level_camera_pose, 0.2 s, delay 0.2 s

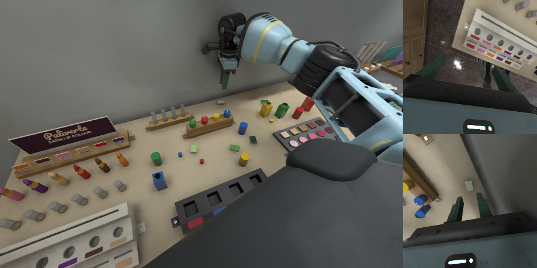R 94 365 591, -3 100 3, -13 -3 99, 31. L -422 276 -100, 0 100 0, 85 0 53, 110. Base. Head -32 50. Camera 1255, 0 76 64, 100 0 0
R523591398497600503487497599031 L395569225500600500585500553110 B500500500 E500500

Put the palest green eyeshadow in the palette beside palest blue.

R523606399498600500488499599030 L394569225500600500585500553110
